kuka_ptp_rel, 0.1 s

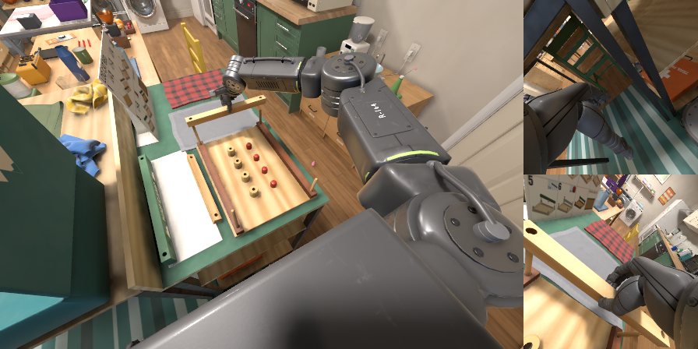R joints 90 31 -104 64 69 -46 48, 709 -202 990, 4 2 -100, 100 -2 4, 20, tips 13 23 104, 20 55 106, 5 55 105, -8 36 47, -19 35 43. L joints -64 54 -13 117 -49 -29 97, 141 321 716, 0 0 -100, -100 0 0, 81, tips 13 10 103, 18 -89 104, 3 -90 105, -11 -90 102, -24 -88 86. Torso joints 767. Base. Camera 116 -33 1431, 50 -26 -83, -47 -88 0

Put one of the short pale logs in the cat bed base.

R: PTP_REL {A1 -0.22, A2 -0.04, A3 -0.01, A4 -0.08, A5 -0.17, A6 0.18, A7 0.10}
R: GRIP(5.2)
